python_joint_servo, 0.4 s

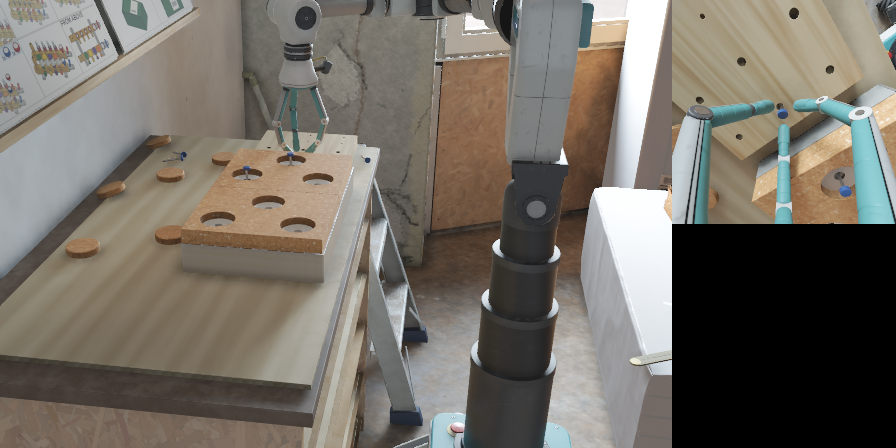R joints 72 65 -75 103 -98 90 106, 476 -298 67, 0 0 -100, -37 93 0, 28, tips 0 -20 199, 18 10 200, -18 10 199. Torso joints 384. Base. Camera 170 1370 690, 12 -90 -43, -99 -14 1
arm.servo_j([1.265, 1.129, -1.312, 1.799, -1.719, 1.562, 1.848])
arm.gripper.move(0.028)
arm.move_thumb(0.000, -0.020, 0.199)
arm.move_index(0.018, 0.010, 0.200)
arm.move_middle(-0.018, 0.010, 0.199)
torso.move(0.384)
base.move(0.000, 0.000, 0.000)

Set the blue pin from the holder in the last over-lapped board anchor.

arm.servo_j([1.278, 1.124, -1.336, 1.788, -1.716, 1.550, 2.235])
